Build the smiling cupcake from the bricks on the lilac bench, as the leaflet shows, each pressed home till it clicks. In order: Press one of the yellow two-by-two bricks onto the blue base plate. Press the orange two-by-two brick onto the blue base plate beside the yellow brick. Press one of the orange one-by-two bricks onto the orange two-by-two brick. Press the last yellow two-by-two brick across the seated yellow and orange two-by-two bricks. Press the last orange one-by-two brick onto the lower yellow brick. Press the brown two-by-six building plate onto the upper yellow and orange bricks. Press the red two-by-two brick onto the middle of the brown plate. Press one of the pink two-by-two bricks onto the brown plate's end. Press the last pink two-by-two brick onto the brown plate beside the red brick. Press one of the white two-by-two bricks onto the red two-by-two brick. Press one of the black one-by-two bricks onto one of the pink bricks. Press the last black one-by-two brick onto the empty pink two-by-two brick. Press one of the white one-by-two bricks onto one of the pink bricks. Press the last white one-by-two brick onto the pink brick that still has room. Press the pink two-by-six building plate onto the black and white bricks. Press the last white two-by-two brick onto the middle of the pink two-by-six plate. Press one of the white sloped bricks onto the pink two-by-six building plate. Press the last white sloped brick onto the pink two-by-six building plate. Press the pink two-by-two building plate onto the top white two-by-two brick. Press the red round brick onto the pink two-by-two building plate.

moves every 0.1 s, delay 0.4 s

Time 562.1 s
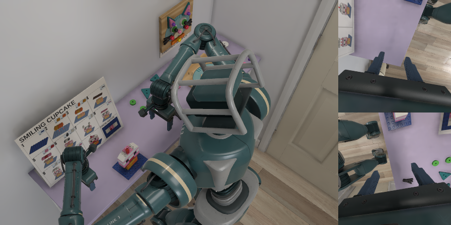C554 R494789448500600500422500562080e536725509 L424797384500600500578500437051e438746310

hold
hold
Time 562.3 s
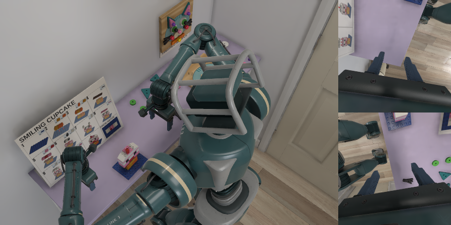C554 R494789448500600500422500562080e536725509 L424797384500600500578500437051e438746310

done
